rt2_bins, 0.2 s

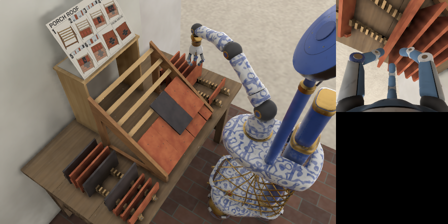R 603 -278 901, -1 0 -100, 100 0 -1, 40, tips 0 -28 147, 24 14 146, -24 14 146. Base. Camera -30 1040 2173, 34 -53 -78, -85 -53 -1

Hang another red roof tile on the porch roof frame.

0 128 124 116 129 128 127 184 128 128 128 128 128 128 128 128 128 128 128 128
